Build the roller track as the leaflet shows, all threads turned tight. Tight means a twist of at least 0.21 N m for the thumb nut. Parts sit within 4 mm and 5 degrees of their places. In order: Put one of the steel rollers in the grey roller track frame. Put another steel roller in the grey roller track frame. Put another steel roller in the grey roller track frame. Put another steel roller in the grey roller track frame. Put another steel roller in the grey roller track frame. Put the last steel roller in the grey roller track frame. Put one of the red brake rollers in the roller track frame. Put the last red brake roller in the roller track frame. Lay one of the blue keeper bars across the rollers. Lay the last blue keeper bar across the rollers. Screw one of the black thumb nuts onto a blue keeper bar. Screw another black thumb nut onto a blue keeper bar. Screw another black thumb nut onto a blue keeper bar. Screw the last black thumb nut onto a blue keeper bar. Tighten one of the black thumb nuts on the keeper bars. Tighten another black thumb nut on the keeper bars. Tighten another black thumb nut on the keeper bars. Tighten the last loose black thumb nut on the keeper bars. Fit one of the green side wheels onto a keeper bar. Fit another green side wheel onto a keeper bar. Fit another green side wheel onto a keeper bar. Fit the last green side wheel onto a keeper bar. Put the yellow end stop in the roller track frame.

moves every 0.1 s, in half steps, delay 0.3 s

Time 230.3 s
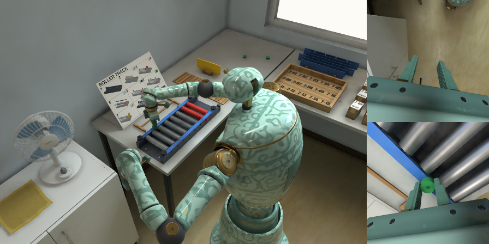C543 R447782546500600500536500407027e519727555 L443757420500600500567500426041e480721361

hold
hold
R502484501
R502456501
R519440512500504500500
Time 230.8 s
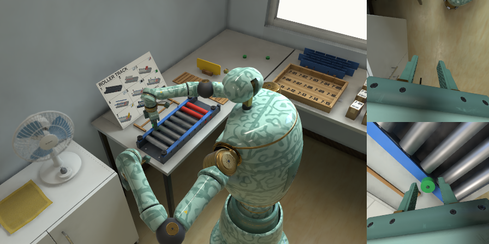C543 R447782546500600500536500407044e519727555 L443757420500600500567500426041e480721361

R550444534500508500500
R578466556500512500500
R597486570500516500500
R605500573498518499500
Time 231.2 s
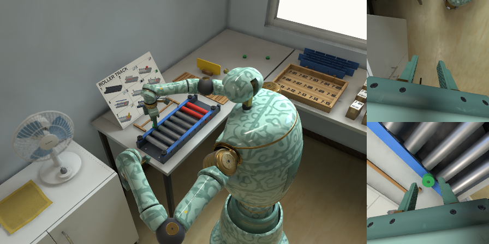C543 R448774547500600500535500406044e520723558 L443757420500600500567500426041e480720361

R607504575498518499500
R607506575498516499500
R608506576498516499500
R607506575500518497500
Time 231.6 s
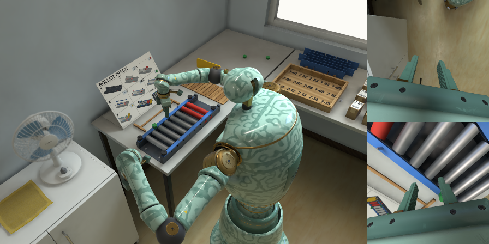C543 R466770561499600501525501403044e536724581 L443757420500600500567500426041e480721361

R607504575500518497500
R608504573500516497500
R608506573500516497500
R607506575501518498500
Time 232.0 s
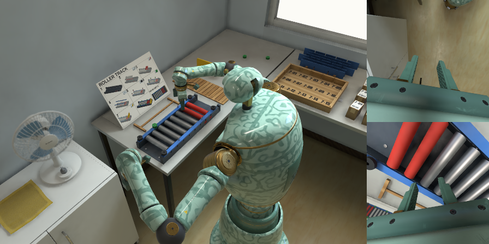C543 R486771574499600500515500401044e558726597 L443757420500600500567500426041e480721361

R607506575500518500500
R607504575498518499500
R607504575500516497500
R605504573501516498500
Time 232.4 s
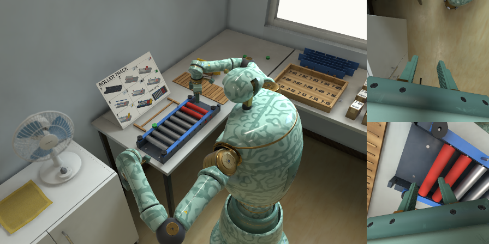C543 R511772592500600501501501400044e582727604 L443757420500600500567500426041e480721361

R605504573501516498500
R607504575500518500500
R605504573500518500500
R605504573501516498500
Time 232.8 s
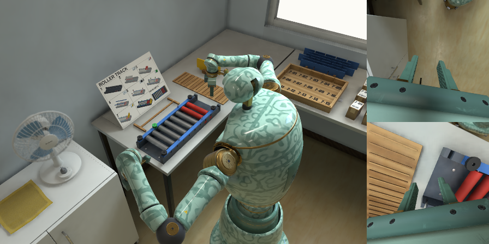C543 R530773605500600500490500401044e605725603 L443757420500600500567500426041e480721361

R605502573501516498500
R603502572501516498500
R605504573501516498500
R600510570500516500500
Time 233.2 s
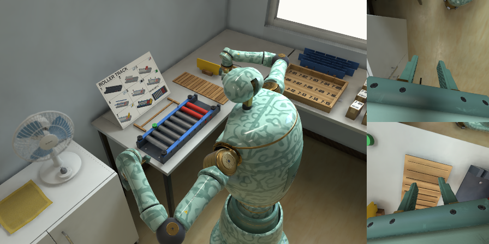C543 R555775623500600500476500403044e623720598 L443757420500600500567500426041e480721361

R595516566500516500500
R576528551501512498500
R548540532501508498500
R522534514
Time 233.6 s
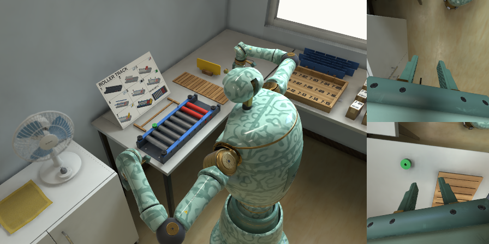C543 R577776639499600500465500406044e633716593 L443757420500600500567500426041e480721361

R506518505
hold
hold
hold
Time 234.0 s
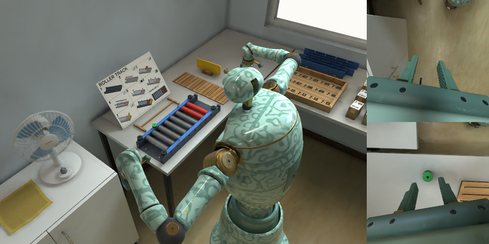C543 R588782646500600500459500409044e634716592 L443757420500600500567500426041e480721361

hold
R496520499
R493540499
R496548499
R500542500
